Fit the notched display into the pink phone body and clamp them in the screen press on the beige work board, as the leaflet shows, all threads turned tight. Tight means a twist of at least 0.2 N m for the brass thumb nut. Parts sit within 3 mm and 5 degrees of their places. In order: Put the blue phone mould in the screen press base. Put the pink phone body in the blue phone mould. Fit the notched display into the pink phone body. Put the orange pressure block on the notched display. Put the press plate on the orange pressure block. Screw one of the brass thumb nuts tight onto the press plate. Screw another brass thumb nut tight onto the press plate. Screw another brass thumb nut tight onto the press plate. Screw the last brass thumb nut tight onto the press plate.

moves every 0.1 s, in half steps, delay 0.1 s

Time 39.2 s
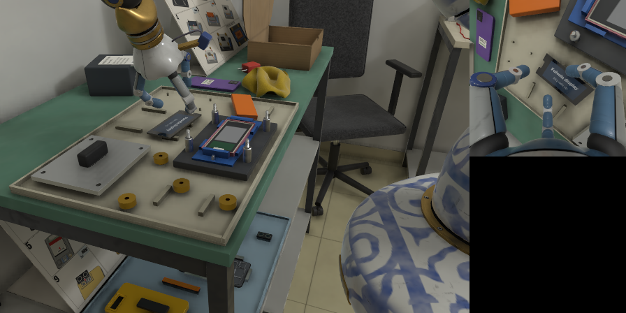C531 R474569428522588542461547421065t500460643i535520643m465520642e519473363

hold
hold
hold
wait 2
R501514497
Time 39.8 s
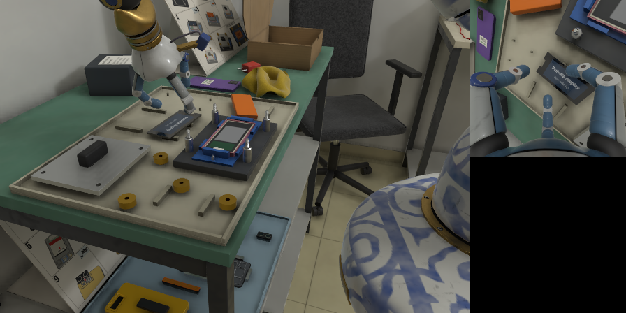C531 R474569428522588542461548421065t500460643i535520643m465520642e520472363

R500530496501500502500
R498534496
R499528498t500501499m501500500
R500518500t500504498i496497499m505497499
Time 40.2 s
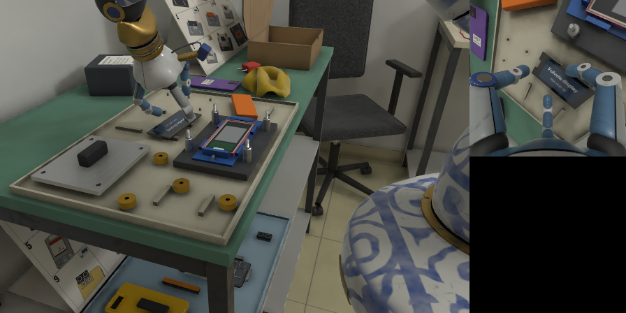C531 R474574428521588543461548421065t500460643i535520643m465520642e517475363

R500508500t500502497i498499497m502499497
R500504500t500502499i498499499m502499499
R500504500t500503499i496498499m504498499
R500504500t500502497i499499496m501499496
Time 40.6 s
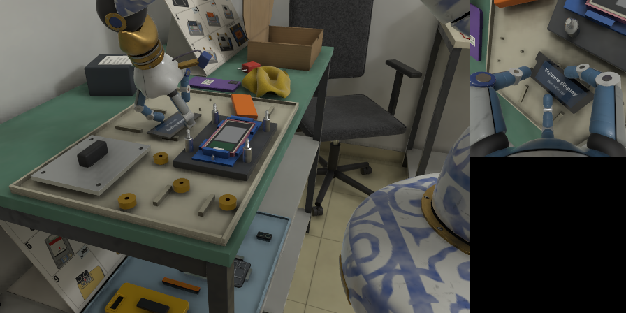C531 R474577428521588543461548421059t500463640i533519641m468519641e517476364

R500504500t500501500i498499499m502499499
Rt500501501i496498499m504498499
Rt500502502i494498500m506497500
Rt500503500i494497499
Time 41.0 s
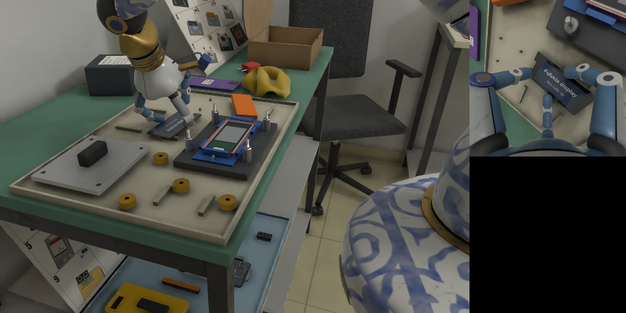C531 R474577428521588543461548421056t500465640i532517640m468517640e517476364

Rt500503498i493498497m507498497
Ri493498497m507498497
hold
hold
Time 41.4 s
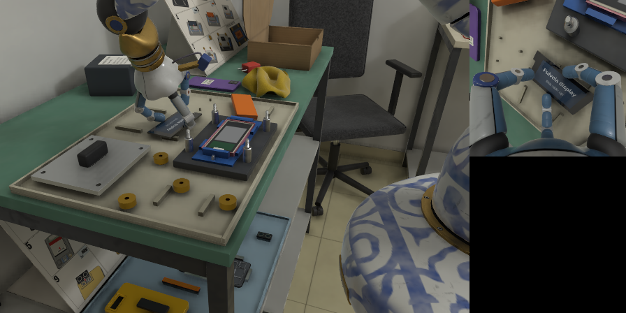C531 R474577428521588543461548421052t500468638i532516639m468516639e517476364

hold
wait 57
R500480500
R500454500
R504426498501504502500
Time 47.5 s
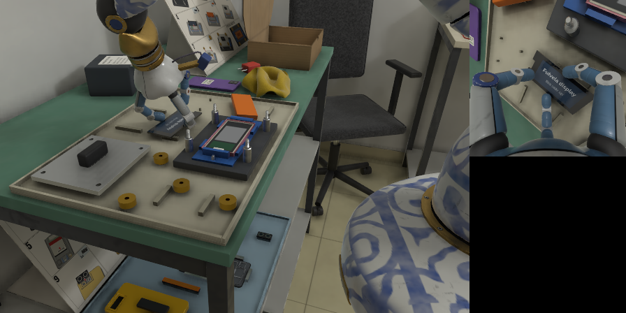C531 R474574428521588543461548421052t500468638i532516639m468515639e518474363

R505410497499512507500
R513418490496534520500
R521440484492558530500
R524470480489570534500
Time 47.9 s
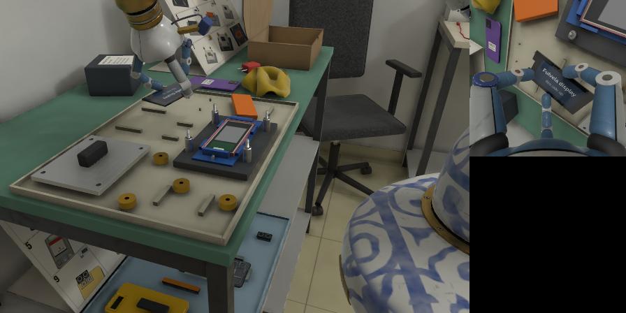C531 R476557426519591538443541429052t500468638i532516639m468515639e526465361

R523492478489574534500
R525504477488576530500
R525508477487578528500
R526508479485578525500
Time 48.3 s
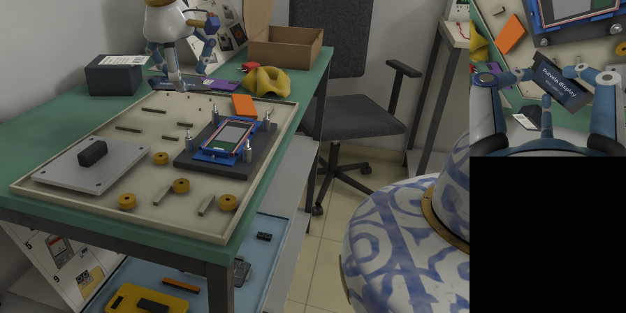C531 R480556420512597522406519470052t500468638i532516639m468515639e532461361

R527508477481578522500
R525508477480580518500
R525508477480580514500
R525508477478578510500
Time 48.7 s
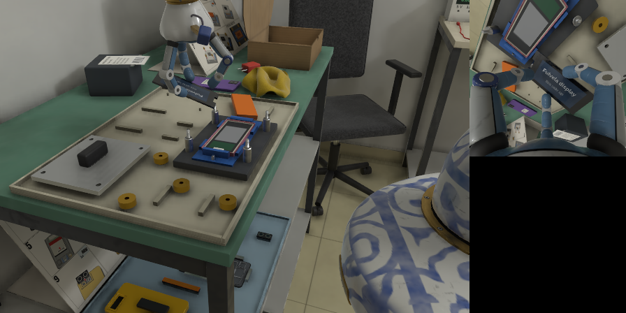C531 R485558415504600504404503528052t500468638i532516639m468515639e535459361

R525508477477578506500
R525508477475578503500
R526508479474578501500
R525508477474578497500
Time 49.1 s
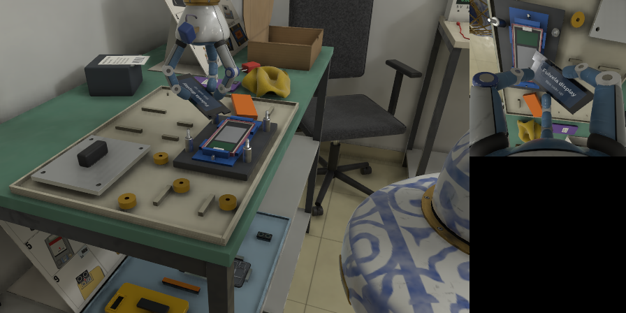C531 R490560409497599486436509576052t500468638i532516639m468515639e538458363

R525508477472576493500
R525510477469576490500e510504517
R526512479467576487500
R525520477468572484500
